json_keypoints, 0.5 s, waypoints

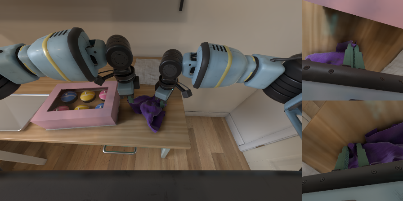R 490 -60 14, 0 1 -100, -87 50 1, 20. L 478 87 57, -1 -1 -100, 100 9 -1, 2. Base. Head 0 52. Camera 202 0 403, 62 0 -79, 0 -100 0
{"right": {"points": [489.6, -62.2, 133.9, 507.5, -70.4, 13.8, 472.4, -50.4, 14.0]}, "left": {"points": [478.3, 87.9, 177.0, 488.5, 88.3, 56.9, 466.7, 86.3, 57.1]}, "base": [0.0, 0.0, 0.000], "head": [0.000, 0.908]}

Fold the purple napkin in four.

{"right": {"points": [488.7, -63.1, 130.2, 502.9, -68.9, 10.3, 477.1, -54.2, 10.2]}, "left": {"points": [478.8, 87.9, 176.8, 488.0, 88.1, 56.7, 468.1, 86.3, 56.8]}, "head": [-0.001, 0.908]}
